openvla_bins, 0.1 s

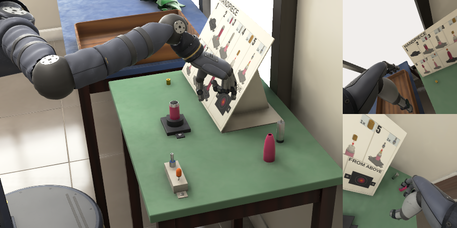R 119 -47 1383, 6 86 51, 100 -3 -7, 45, tips 15 6 125, 16 88 127, 6 44 84, -10 40 66, -21 39 60. L -95 -424 1692, 6 86 51, -92 24 -31, 96, tips 15 12 123, 21 -106 124, 4 -106 125, -13 -107 122, -28 -104 102. Base. Camera 822, -6 -86 -51

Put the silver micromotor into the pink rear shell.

128 128 128 128 128 128 242 128 125 128 129 131 128 129 146 134 128 128 128 128 128 128 128 128 128 128 128 128 255 128 128 128 128 128 128 128 128 128 128 128 128 128 128 128 128 128 128
